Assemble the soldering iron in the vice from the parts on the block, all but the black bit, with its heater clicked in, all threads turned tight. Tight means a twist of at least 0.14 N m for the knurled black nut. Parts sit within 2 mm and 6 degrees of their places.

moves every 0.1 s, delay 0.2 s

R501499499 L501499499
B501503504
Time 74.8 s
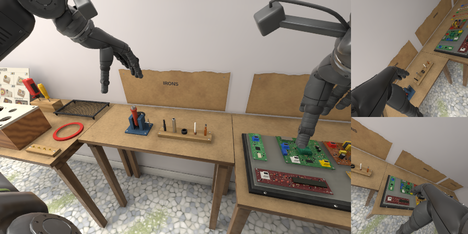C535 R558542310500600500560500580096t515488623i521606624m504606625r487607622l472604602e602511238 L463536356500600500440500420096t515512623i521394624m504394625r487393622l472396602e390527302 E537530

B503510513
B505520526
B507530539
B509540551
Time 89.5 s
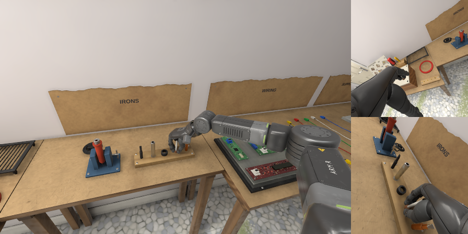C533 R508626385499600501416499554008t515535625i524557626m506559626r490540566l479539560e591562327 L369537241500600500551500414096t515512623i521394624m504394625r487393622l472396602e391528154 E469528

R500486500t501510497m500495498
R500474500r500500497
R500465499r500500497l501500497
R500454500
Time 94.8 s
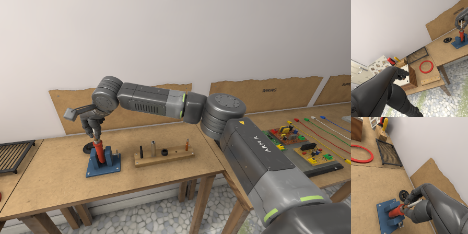C533 R434590363497600503416496554006t514537624i523558625m506558625r490543556l478542551e534548337 L369537241500600500551500414096t515512623i521394624m504394625r487393622l472396602e391527153 E469528

R501504499
R502505500
R502505500
R501504499
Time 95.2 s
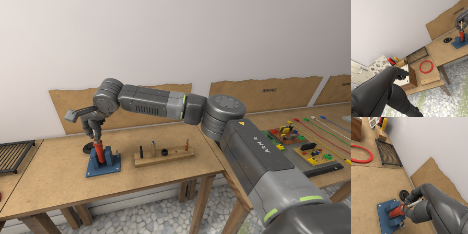C533 R433591363497600503417496555006t514537624i523558625m506558625r490543556l478542551e534549337 L369537241500600500551500414096t515512623i521394624m504394625r487393622l472396602e391527153 E469528

R501499500
hold
R501499500
hold
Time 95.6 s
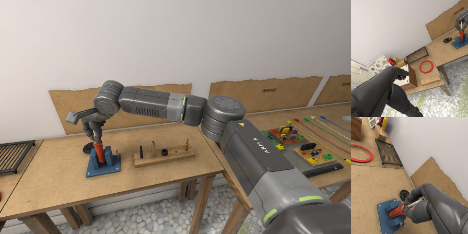C533 R433592363496600503417495555006t514537624i523558625m506559625r490543556l478542551e534550337 L369536241500600500551500414096t515512623i521394624m504394625r487393622l472396602e391527154 E469528

hold
hold
R502499500500499500500t501508498
R501499500500498500500t500504499i500499500m500497499
R501499500500497500500t500499500i500501500m500501500
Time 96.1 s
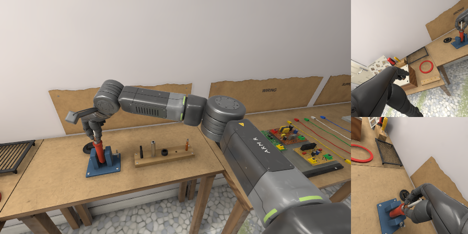C533 R433592363497600502417496555006t514537624i523557625m506558625r490543556l478542551e534550337 L369536241500600500551500414096t515512623i521394624m504394625r487393622l472396602e391527154 E469528

R501497499500499499500
R501494500499502498500t500499500i500502500m500502500
R501490500499502498500t500498500i500502500m500502500
R500488500499500498500t500497500i500503500m500503500
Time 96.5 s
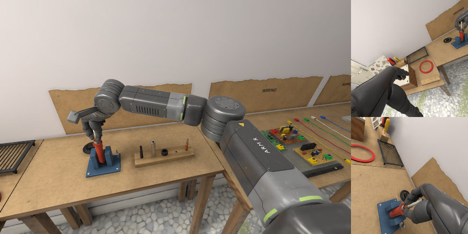C533 R434592363497600502415496553008t514536624i524559625m506560626r490543556l478542551e534550337 L369536241500600500551500414096t515512623i521394624m504394625r487393622l472396602e391527153 E469528

R501491500
Rt501497500i500501500m500501500r500498503l500498503
Rr500499503l500499503
Rr500498507l501498506
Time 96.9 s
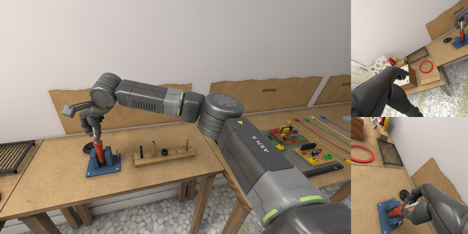C533 R433589363500600501416500554014t514533624i524561625m506563625r490543556l478542551e532548337 L369536241500600500551500414096t515512623i521394624m504394625r487393622l472396602e391527153 E469528

R501499499i500501500r500500504l501499503
Rr500500504l501498503
Rt500505500i500496500m500495500r500499504l500499504
R501500500i500496500
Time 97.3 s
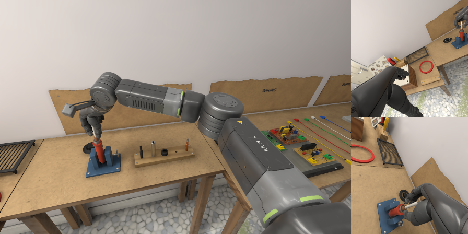C533 R433589363500600501416500554016t515531624i524562625m506563625r490541562l478540556e532548336 L369536241500600500551500414096t515512623i521394624m504394625r487393622l472396602e391527153 E469528

Rt500505500i500496500m500495500
R502501500t500505500i500496500m500494500
R502501500t500505500i500496500m500495500
R502501500t500505500i500495500m500494500
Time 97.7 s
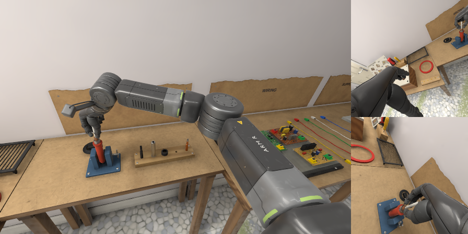C533 R433589363500600501416500554007t515536625i524558625m506558626r490540566l478539560e532548336 L369536241500600500551500414096t515512623i521394624m504394625r487393622l472396602e391527153 E469528

R501501500t500500499i500495500m500499499
R501504499t500502499m500498499
R501507499t500507498i499499499m500497498r500500499l501500499
R502508499t501512497i499498498m500495498r500500497l501501497
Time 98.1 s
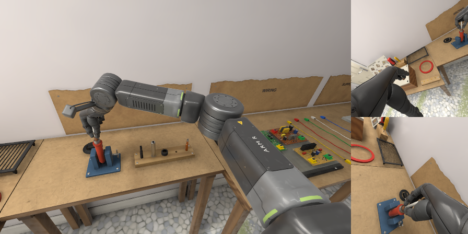C533 R433589363500600501416499554000t515538625i524554626m506554626r490540566l478539560e532548337 L369536241500600500551500414096t515512623i521394624m504394625r487393622l472396602e391527154 E469528

R502510499t501515496i499497498m500494498
R502512499r500500497l501500497
R501514499r500500497l501500498
R501516499l500500498
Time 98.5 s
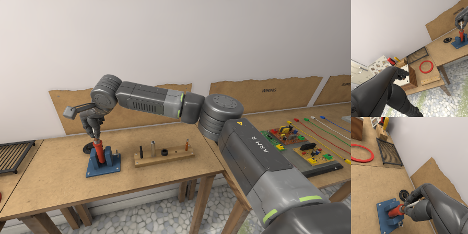C533 R433590364499600502416498554000t515539625i524553625m506554625r490540564l479540557e532549337 L369537241500600500551500414096t515512623i521394624m504394625r487393622l472396602e391528154 E469528

R501518499r500500497l500500498
R501520499
R500500502500500500500r500501497l500501498
hold
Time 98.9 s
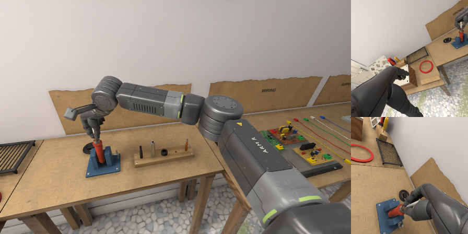C533 R433590364498600503416497554000t515539625i524552625m506553624r490540561l479539555e532549337 L369536241500600500551500414096t515512623i521394624m504394625r487393622l472396602e391528154 E469528

hold
R500501502i499497499r499501498l500501498
hold
hold
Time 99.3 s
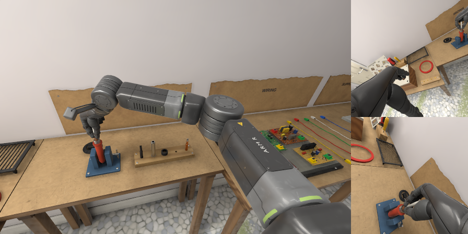C533 R433590364499600503416497554000t515539625i524552625m506550624r490541558l479540553e532549337 L369536241500600500551500414096t515512623i521394624m504394625r487393622l472396602e391528154 E469528

R500499502r500502499l500501499
R500497502
R500496502
hold
R500496502
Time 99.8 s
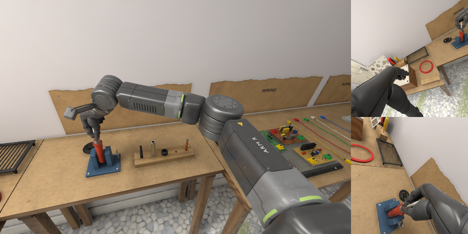C533 R433590364499600502416498554000t515540625i524553625m506550624r490543556l478542551e532549337 L369536241500600500551500414096t515512623i521394624m504394625r487393622l472396602e391527154 E469528

hold
hold
R501499500500500500500
hold
hold
hold
R501499500
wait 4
R500497502500498500500t501509496i499498499m500500499r500500501l500499501
R499496503500497501500t500497499i500507500m500510501r500499502l501498502
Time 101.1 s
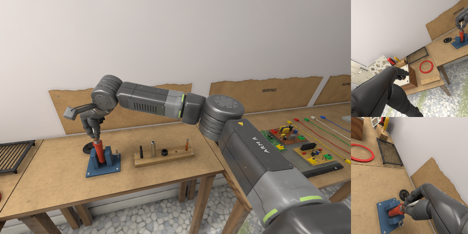C533 R434590363499600502416498554000t515541625i524553625m506550624r490543556l478542551e533549337 L369536241500600500551500414096t515512623i521394624m504394625r487393622l472396602e391527154 E469528

R499496503500497501500t500483500i501513500m500516501r500499505l501499505
R500495502t500480500i501515500m500519501r500498505l501498505
R501490500500500500500t500482500i500515501m500516501r500499504
R501482499t500491499i499509500l500500502
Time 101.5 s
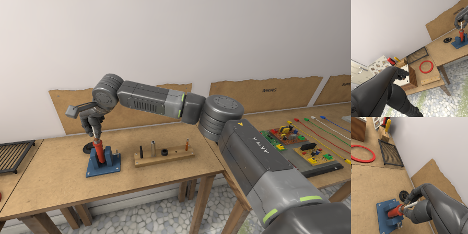C533 R433589364499600502414498551015t515532625i524562625m506561625r490542559l479540554e532549337 L369536241500600500551500414096t515512623i521394624m504394625r487393622l472396602e391527153 E469528

R501466499500501500500r500500502l500500502
R503455500500502500500t500501500r500500502
R511449502t500501500r500500502l500500502
R522456505500502500500r500500502e514477499
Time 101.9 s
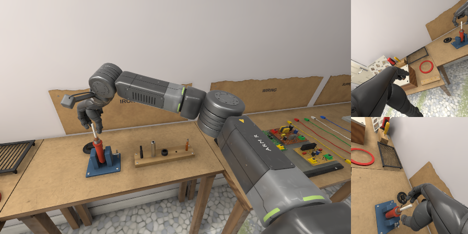C533 R433582364499600502414498551039t515519624i524573625m506573625r490541562l478540557e532546336 L369536241500600500551500414096t515512623i521394624m504394625r487393622l472396602e391527153 E469528

R537477510 L502499500
R548499513
R554513515r500499501l501499501
R555515516
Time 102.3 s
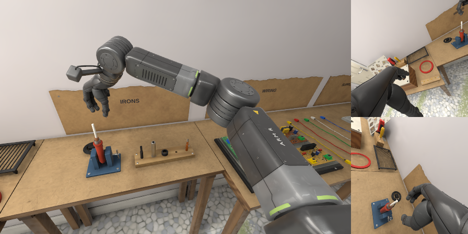C533 R444566367499600503416498554038t515520624i523574625m506574625r490541565l478540559e537538337 L369537241500600500551500414096t515512623i521394624m504394625r487393622l472396602e391528154 E469528

R554516515499501500500e547512500
R554516514e548509496
R553516514
R554515515
